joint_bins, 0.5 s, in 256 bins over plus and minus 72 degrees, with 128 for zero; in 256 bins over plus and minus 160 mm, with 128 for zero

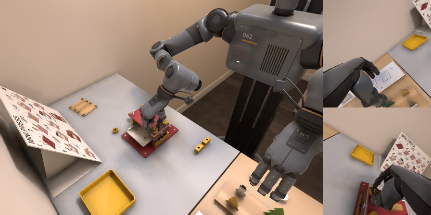R joints 34 52 -46 126 24 -96 82, 540 -164 114, 1 0 -100, 94 -34 1, 8, tips 16 29 123, 25 63 124, 6 44 73, -13 40 64. L joints 74 91 -59 114 -100 67 -134, 535 217 255, 0 -1 -100, -100 0 0, 58, tips 17 -10 124, 27 -84 125, 6 -84 124, -16 -85 121. Torso joints 668. Base. Camera 848 212 666, -50 -53 -68, -71 71 -3

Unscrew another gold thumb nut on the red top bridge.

123 146 135 131 151 169 81 0 130 133 125 128 124 125 128 128 125 128 128 125 128 128 128 128 128 128 128 154 128 128 128 128 128 128 128 128 128 128 128 128 128 128 128 128
